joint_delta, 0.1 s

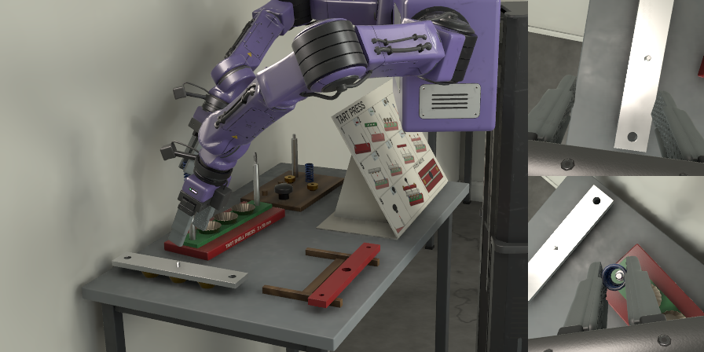R joints 96 23 69 99 47 61 45, 556 14 192, 46 24 -86, 46 -89 0, 22. L joints 107 54 46 112 55 45 35, 525 221 133, 39 -16 -91, -37 -93 0, 74. Torso joints 829. Base. Camera 234 1738 723, 9 -95 -30, -100 -8 -4

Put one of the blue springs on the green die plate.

R480494492489480486515494 B500500500
